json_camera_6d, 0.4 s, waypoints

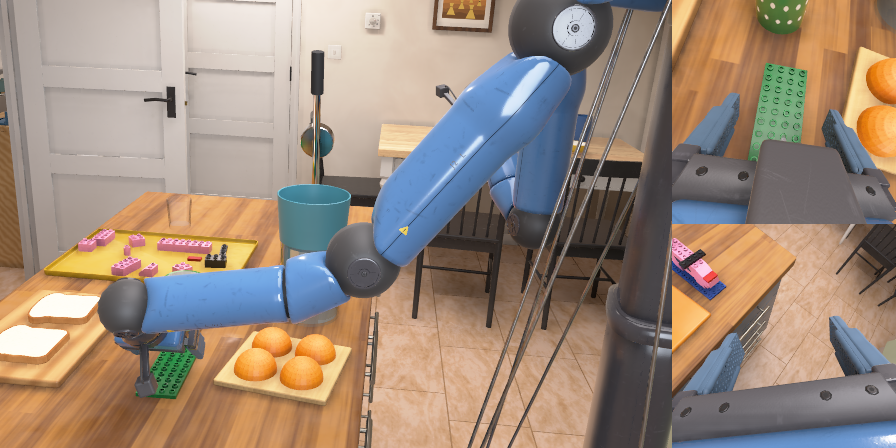R 247 -176 1620, -26 41 87, 76 -47 45, 94. L -274 201 1094, 1 40 92, 100 6 -4, 94. Base. Camera 599, 5 -95 -32
{"right": {"position": [0.247, -0.176, 1.620], "rotation": [-0.594, -0.783, 0.187, 0.761, -0.471, 0.447], "gripper": 0.094}, "left": {"position": [-0.274, 0.201, 1.094], "rotation": [0.071, -0.914, 0.399, 0.997, 0.060, -0.041], "gripper": 0.094}, "base": [0.000, 0.000, 0.000]}

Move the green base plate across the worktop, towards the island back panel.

{"right": {"position": [0.246, -0.176, 1.620], "rotation": [-0.594, -0.783, 0.187, 0.761, -0.471, 0.447], "gripper": 0.094}, "left": {"position": [-0.275, 0.227, 1.113], "rotation": [0.071, -0.914, 0.399, 0.997, 0.060, -0.040], "gripper": 0.094}, "base": [0.000, 0.000, 0.000]}
